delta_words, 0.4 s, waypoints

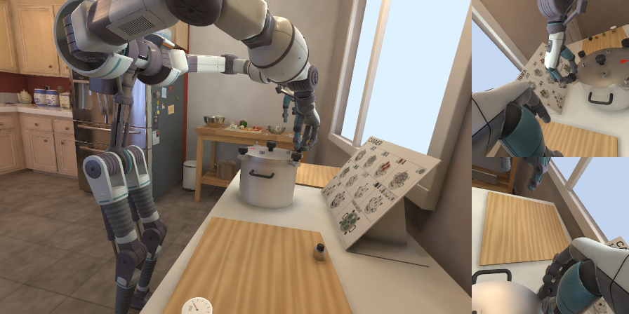R 264 145 866, -16 98 -10, 80 19 57, 22, tips 19 37 153, 34 80 154, 9 78 153. L 275 63 1115, -1 100 0, -45 0 89, 37, tips 21 -19 154, 21 -97 155, 9 -55 93. Base. Camera 1213, 2 24 97, 100 -8 0

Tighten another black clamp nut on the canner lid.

R left 1 down 2 away 2 tipnear 1 cw 34 close 15t508534487i497484495m500486494 L right 0 tipaway 0 open 1t500500500i500500500m500500500 B499500500
